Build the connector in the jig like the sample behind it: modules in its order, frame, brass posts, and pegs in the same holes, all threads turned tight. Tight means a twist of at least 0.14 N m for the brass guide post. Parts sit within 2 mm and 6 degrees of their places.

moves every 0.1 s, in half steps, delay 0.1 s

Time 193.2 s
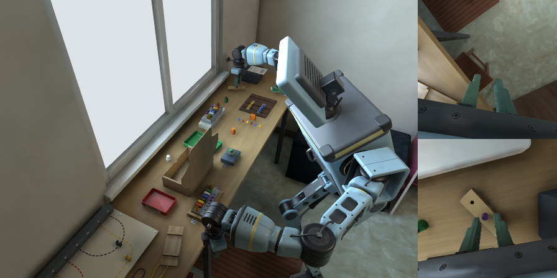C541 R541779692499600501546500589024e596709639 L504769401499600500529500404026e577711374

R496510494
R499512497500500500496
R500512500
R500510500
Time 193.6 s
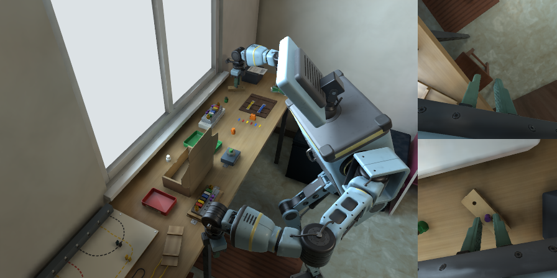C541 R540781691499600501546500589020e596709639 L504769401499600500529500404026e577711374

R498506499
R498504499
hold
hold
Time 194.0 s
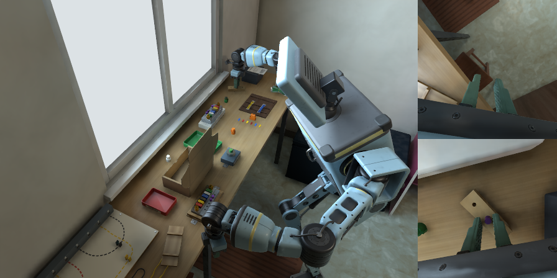C541 R540782691499600501546500589020e595709639 L504769401499600500529500404026e577711374

R500500500500500500479
hold
hold
hold
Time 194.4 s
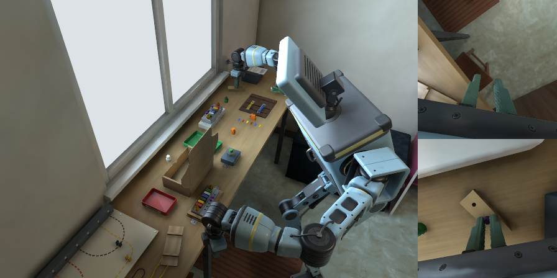C541 R540782691499600501546500589010e595709639 L504769401499600500529500404026e577711374

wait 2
R500474500
R500446496
R500426478
R499422454e547490504
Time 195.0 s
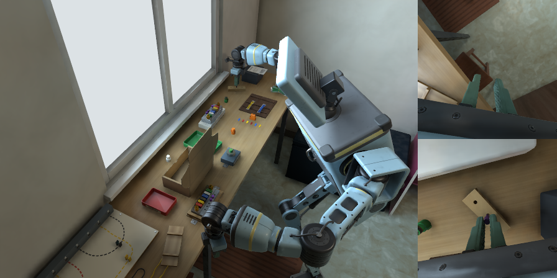C541 R540776690499600501546500589010e597708639 L504769401499600500529500404026e577711374

R496444424
R492472402
R490490392
R491496390
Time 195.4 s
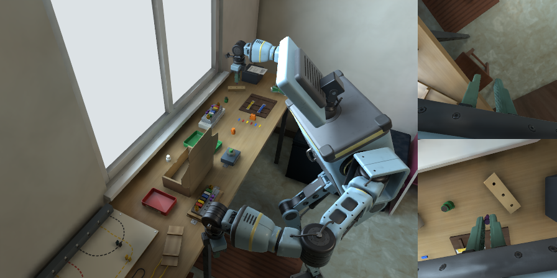C541 R539764675499600502546499589010e609705639 L504769401499600500529500404026e577711374

R492500388e521500499
R492500388e516504499
R490500389e504502500
R490500387e496498500
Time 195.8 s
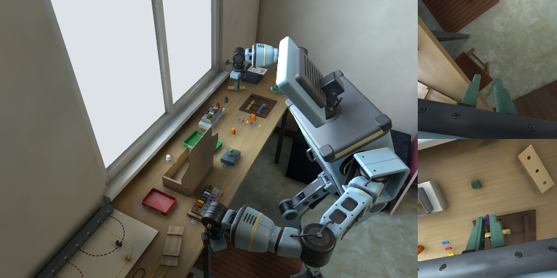C541 R537763652499600502546499589010e614705639 L504769401499600500529500404026e577711374

R490502387e488500501
R490500387e481504502
R490498389e474504502
R491500390e463504501
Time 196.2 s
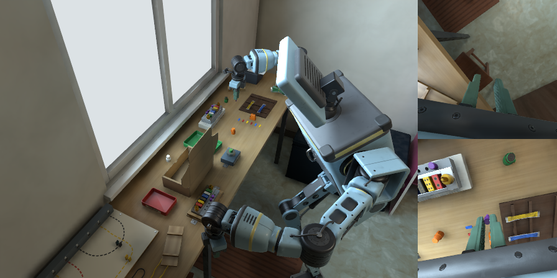C541 R535763627499600501546499589010e612705639 L504769401499600500529500404026e577711374

R491500390e453506500
R491498390e445506499
R491498390e435506496
R491498390e423512492
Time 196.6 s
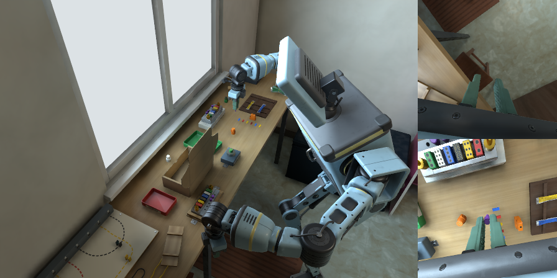C541 R534763604499600501546499589010e603706639 L504769401499600500529500404026e577712374

R490498389
R490500389
R491498390
R491496390
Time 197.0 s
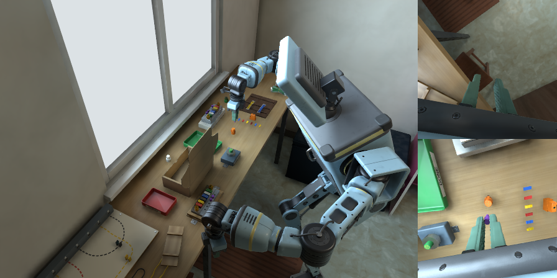C541 R532762579500600501546499589010e584708636 L504769401499600500529500404026e577711374

R491498390
R491500390
R491498390
R490496389e402506420
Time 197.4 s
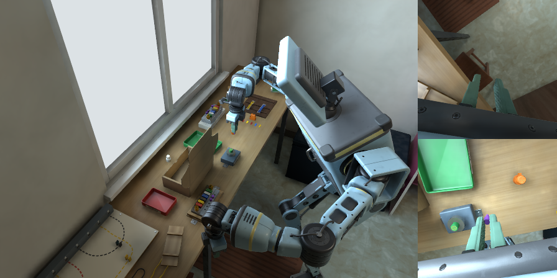C541 R530762556500600501546499589010e561712626 L504769401499600500529500404026e577711374

R487498390e408502412
R482498390e417504408
R479498392e429504407
R473496394
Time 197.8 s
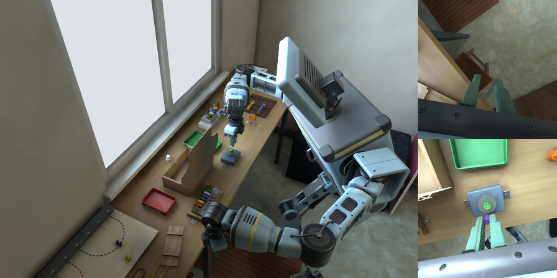C541 R527761532500600501546499589010e541713607 L504769401499600500529500404026e577712374

R468498396
R464498396
R460498398
R457498399
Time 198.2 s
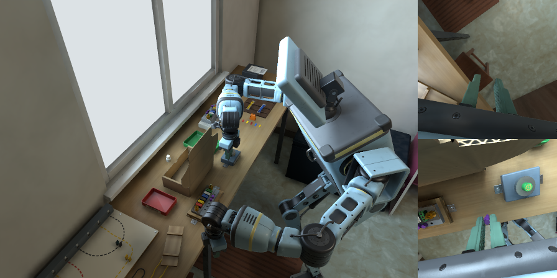C541 R521761509500600501546499589010e529714585 L504769401499600500529500404026e577711374

R455498400e480492400
R452500401e487490399
R452504401e493494395
R454510402e500498394
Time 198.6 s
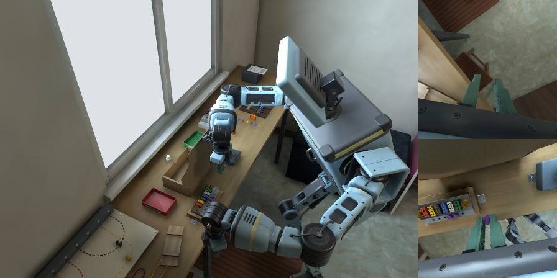C541 R511760487500600501546499589010e524713562 L504769401499600500529500404026e577711374

R454514402e508500392
R453514404e517500387
R457524413e524502396
R462532424
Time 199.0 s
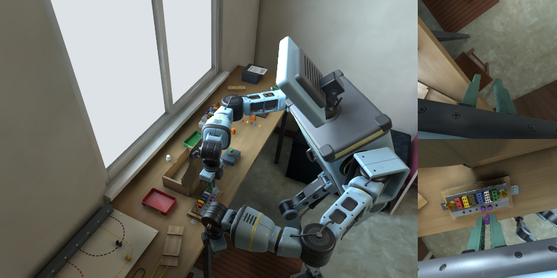C541 R501763465500600501546499589010e525712538 L504769401499600500529500404026e577711374

R474544451
R486552479
R494540499
R496516503
